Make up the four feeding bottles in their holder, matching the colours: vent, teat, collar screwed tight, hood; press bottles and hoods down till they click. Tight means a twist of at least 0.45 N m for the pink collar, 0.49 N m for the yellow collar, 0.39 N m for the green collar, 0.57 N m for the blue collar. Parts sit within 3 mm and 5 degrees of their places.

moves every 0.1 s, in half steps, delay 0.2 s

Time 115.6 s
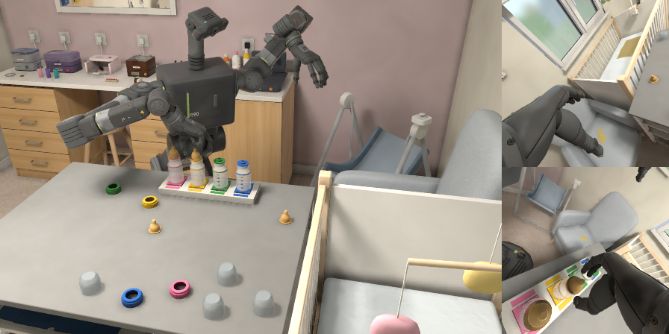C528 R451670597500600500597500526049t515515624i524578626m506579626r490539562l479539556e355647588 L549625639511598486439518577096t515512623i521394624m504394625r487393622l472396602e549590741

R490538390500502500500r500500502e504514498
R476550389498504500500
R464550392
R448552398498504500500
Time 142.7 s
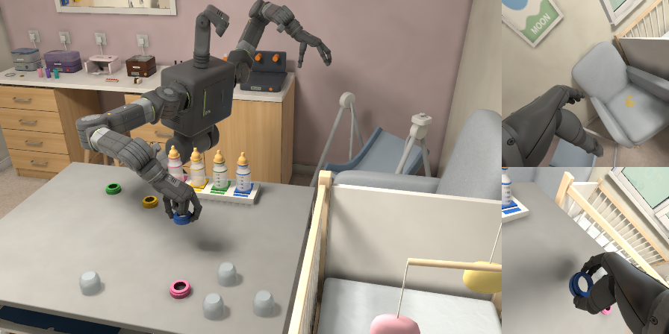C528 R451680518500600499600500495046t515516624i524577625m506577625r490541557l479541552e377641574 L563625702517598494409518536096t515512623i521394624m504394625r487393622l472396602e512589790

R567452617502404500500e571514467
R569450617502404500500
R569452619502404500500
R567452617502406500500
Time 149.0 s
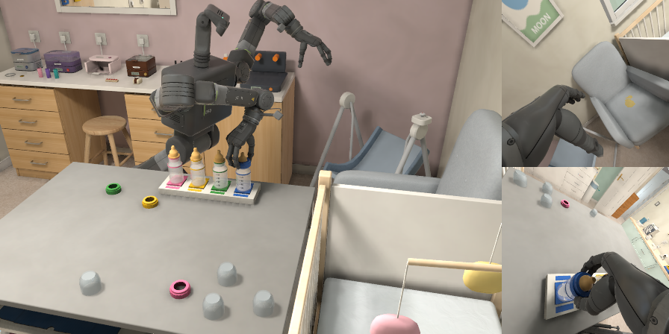C528 R491678590501600499427500432045t514516624i525576625m507576624r489543556l478542551e445609572 L563625702516598494409518536096t515512623i521394624m504394625r487393622l472396602e512589790

R496516500t501516498i499493499m499492499
R498512500t500499500i501500500m500499500e506496504
R498508498502486502500i500501500m500501500e498490504
R498506500502464502500t500499500i500502500m501502500e492492502
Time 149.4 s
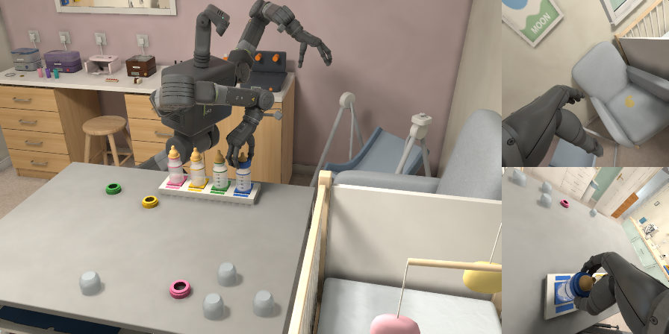C528 R491678590500600500427500432046t514515624i525576625m506576625r489543556l478542551e445609572 L563626702516598494409518536096t515512623i521394624m504394625r487393622l472396602e512589790

R500500500500436500500t500499500i500502500m500502500
R500496500500408500500t499498500i500503500m500503500
R498492500500392498500t500495500i499506500m500506500r500499502l500499501e431504481
R498492500500388498500t500497500r500498506l501498505e413512478
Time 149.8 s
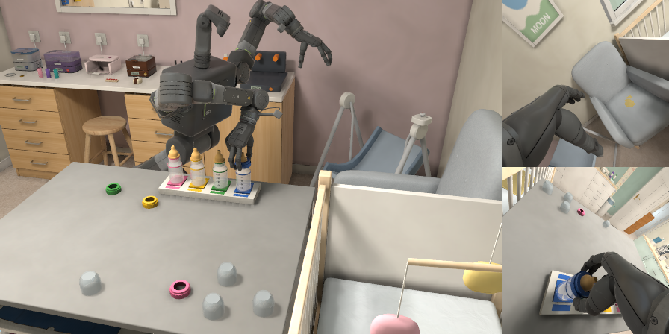C528 R491679590499600500452500412052t515512624i525579625m507579625r489543556l478542551e443607573 L563625702516598494409517536096t515512623i521394624m504394625r487393622l472396602e512589790

R498494500500388500500i499503501r500499504l500498504e395522476
R498496500500388500500m500501501r500499507l501498506
R498494500500388500500
R498494500500392500500t500501501r500499505l501499504e372568489
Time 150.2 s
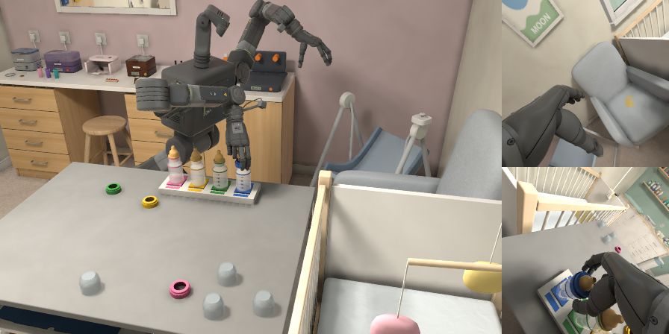C528 R491678590499600500529500404060t515509624i524584625m507584625r490541560l478540555e426610568 L563625702516598494409518536096t515512623i521394624m504394625r487393622l472396602e512589791

R498494498500396500500
R500496498500400498500
R500496498500404498500
R500496498500408498500
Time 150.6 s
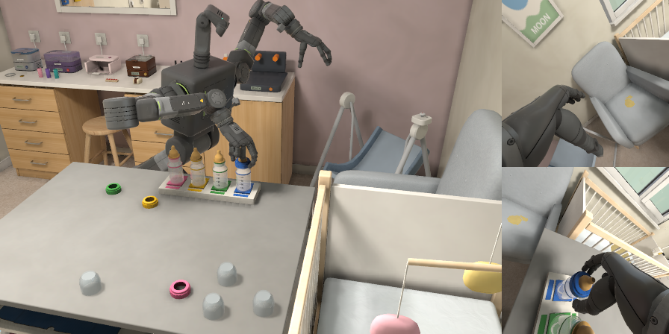C528 R491677590499600499586501450060t515509625i524584626m507584626r490540566l479539559e402622566 L563625702516598494409518536096t515512623i521394624m504394625r487393622l472396602e512589791

R502494498502408500500e478518505
R502496498502408500500
R502496498500406500500e518508491
R500500500500404500500
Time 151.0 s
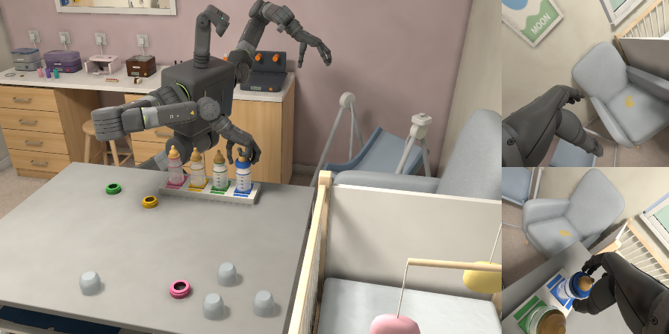C528 R491676590500600500599500513059t515510625i524584626m507584626r490540566l479539559e392631567 L563625702516598494409518536096t515512623i521394624m504394625r487393622l472396602e512589790

R500500500500396500500
R502500500500390500500
R502500500500386500500
R502500502500384500500
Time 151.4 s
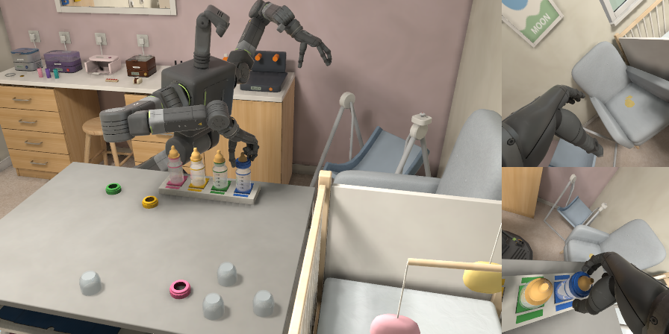C528 R491676590500600500568500573059t515510625i524584626m507584626r490540566l479539559e398631565 L563625702517598494409518536096t515512623i521394624m504394625r487393622l472396602e512590790

R500498502500386500500
R500498502500394500500
R500500502500414500500e576494503
R500500502500438500500
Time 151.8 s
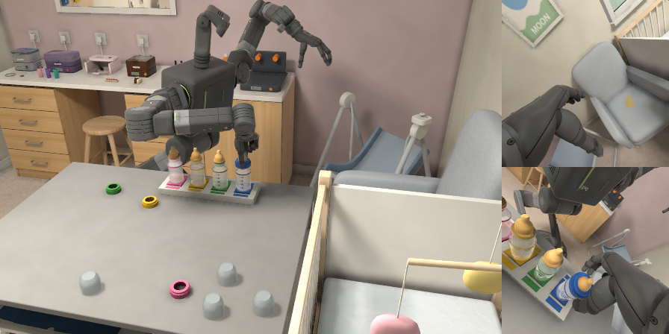C528 R491676590500600500495500600059t515510625i524584626m507584626r490540566l479539559e418630562 L563625702516598494409518536096t515512623i521394624m504394625r487393622l472396602e512590790

R498498500500468500500
hold
hold
hold
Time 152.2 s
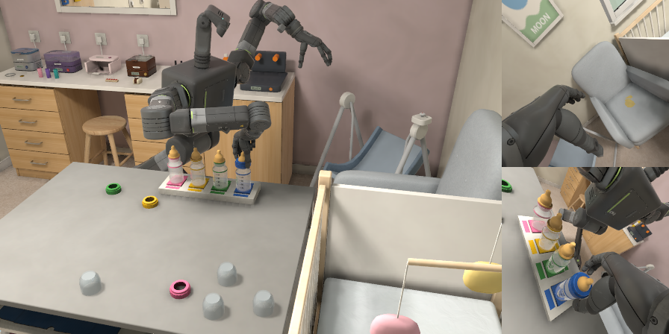C528 R491676590500600501459499591059t515510625i524584626m507584626r490540566l479539559e429629563 L563626702516598494408517536096t515512623i521394624m504394625r487393622l472396602e512589790

R500502502498500500500m500499500
R500504502t500503500i500496500m500495500
R498504502498502500500
Rt500503500i500495500m500495500
R498500500t500504500i500495500m500494500
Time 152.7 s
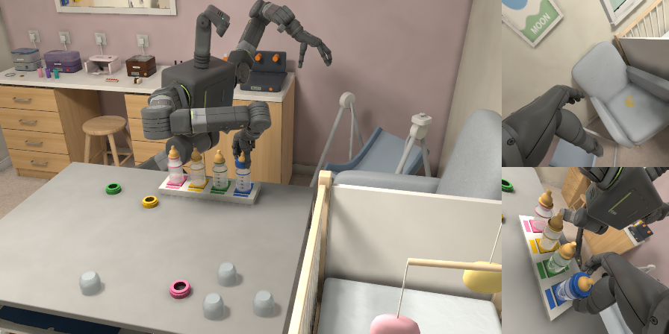C528 R491677590500600500459500591058t515510625i524583626m507583626r490540566l479539559e429629563 L563626702516598494408517536096t515512623i521394624m504394625r487393622l472396602e512589790

R500502500i500495500m500499500
R500504500t500504500i500499500
R500506500t501505499i499496499m500496499
R500508500t501518497i499490498m499489497r500501498l500501498
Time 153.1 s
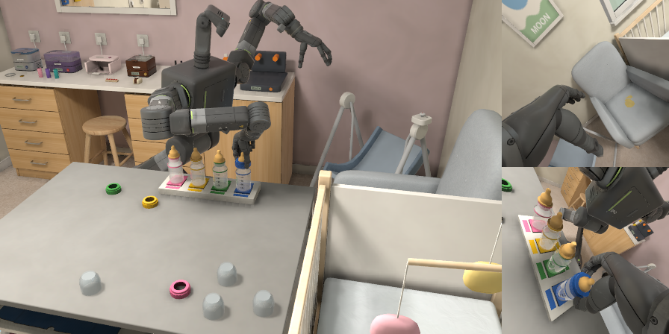C528 R491677590500600500460500592050t515514625i524578626m507579626r490540566l479539559e429629563 L563625702516598494409518536096t515512623i521394624m504394625r487393622l472396602e512589790

R500510500500504500500t502529493i498484497m499483495r500500497l501500497
R498516496500522500500t502532492i498483497m499483495l501500497e480504497
R498522496500546500500t503533492i498482497m500483496r500500497l501501497e460504496
R498524496500576502500r500500497l501501497e434512495
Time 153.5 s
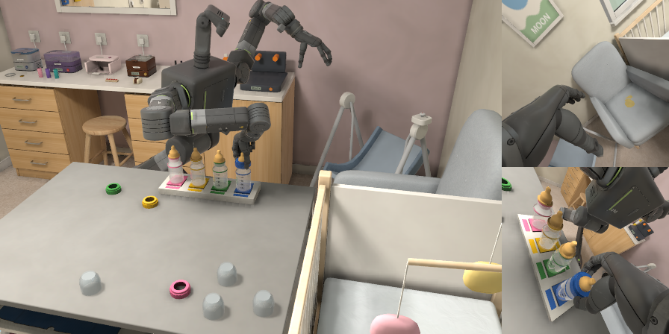C528 R491678590500600500461501592046t515516624i524577625m506577625r490540564l479539558e429630563 L563625702516598494409518536096t515512623i521394624m504394625r487393622l472396602e512589790

R498522494500600502500t503533491m500483496e410514498
R496524494500612502500r500501497l500500498e396522502
R496524494500614500500e394520510
R496524496500612502500r500501497l500500498e403520512
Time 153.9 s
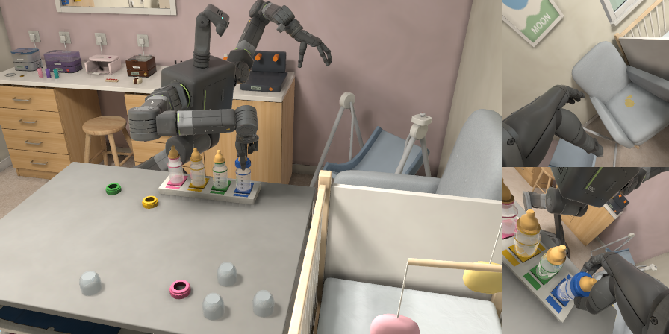C528 R491678590500600499507501600045t514516624i525576625m506577625r490540561l479540554e417630562 L563626702516598494408518536096t515512623i521394624m504394625r487393622l472396602e512589790

R496524496500610502500e415518519
R496524496502604502500e431520517
R496524496502598502500r500501498l500501499e447518514
R496524496500594502500e468510511
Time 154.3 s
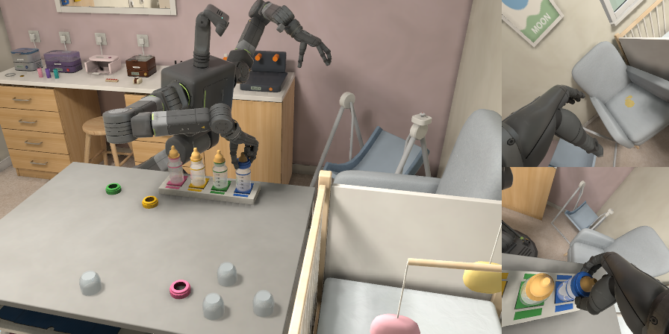C528 R491678590500600499575501566045t513516624i525576625m506577625r490541558l479540552e399633564 L563625702516598494409518536096t515512623i521394624m504394625r487393622l472396602e512589790

R496524498500592502500
R494524498502592502500
R494524498502594504500r500501499l500501500
R494524498502596504500
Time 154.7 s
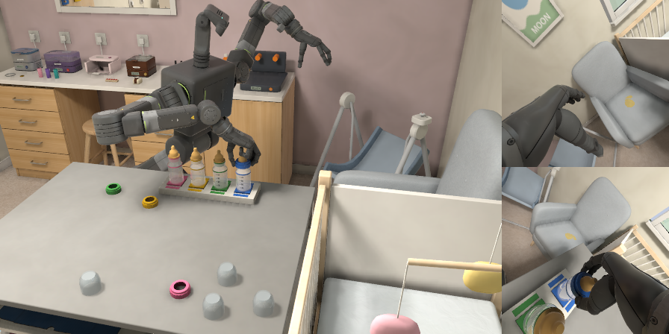C528 R491678590501600499600499507045t513516624i525576625m506577625r490542556l478541551e392634567 L563625702516598494409518536096t515512623i521394624m504394625r487393622l472396602e512589790

R494524498502600504500
R494524498502606504500e607454486
R494524498502614504500e630450491
R494522498502616504500e638456502
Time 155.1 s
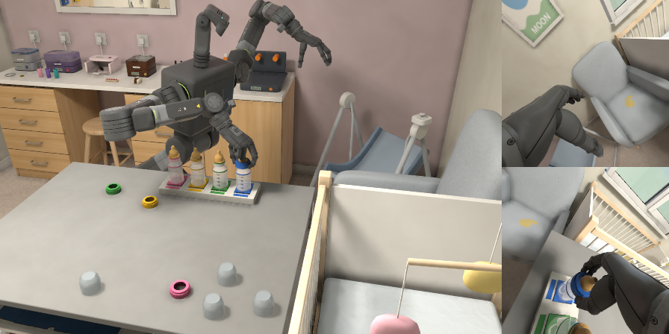C528 R491678590501600500583499444045t513517624i525576625m506578625r490543556l478542551e401630564 L563625702516598494409518536096t515512623i521394624m504394625r487393622l472396602e512589790

R496522498502614504500e632456513
R496522500502616504500e623436531
R494522500502616504500e606426544
R494520498502614504500e584440543
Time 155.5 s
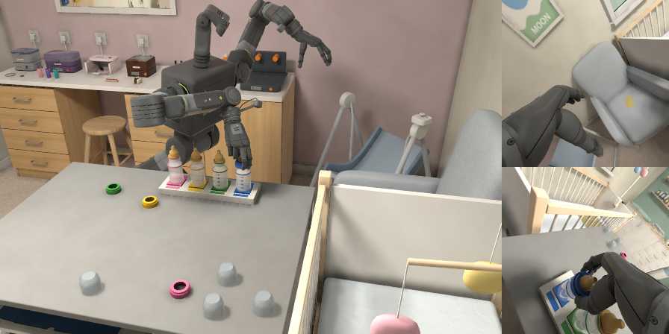C528 R491679590502600501520500402045t513516624i525576625m506577625r490543556l478542551e425619565 L563626702516598494409518536096t515512623i521394624m504394625r487393622l472396602e512589790

R494520498502604504500e565462535
R496520498502584502500e545476526
R496520498502554502500e527488515
R496520498504526502500
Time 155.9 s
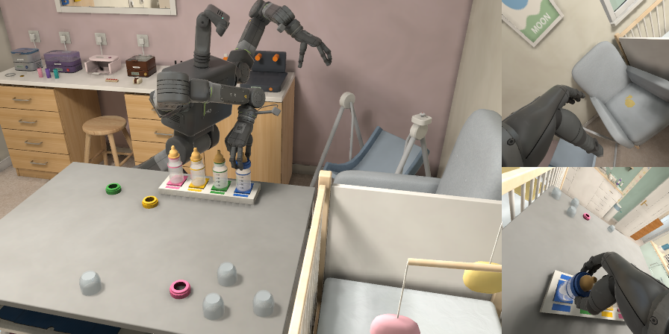C528 R491679590501600499445500416045t513516624i525576625m506577625r490543556l478542551e442606573 L563626702516598494408518536096t515512623i521394624m504394625r487393622l472396602e512589790

hold
R496520500
hold
R496518500t503525495i498487498m500487497
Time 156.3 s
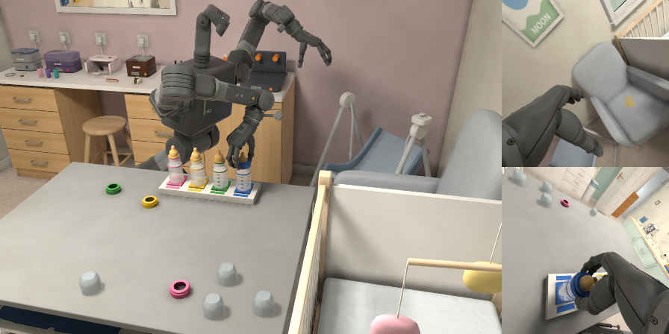C528 R491679590501600500427500432045t513516624i525576625m506577625r490543556l478542551e445604575 L563625702517598494409518536096t515512623i521394624m504394625r487393622l472396602e512589790

R496516500t501509499i499496499m500495499
R498512500502496500500t500499500i500501500m500501500
R498508500502478500500t500499500
R498506500500454500500t500499500i500502500m500502500
R498498500500424500500t500499500i500502500m500502500
R498494500500402500500t500495500i500506500m500505500r500499502l500499501e443498484
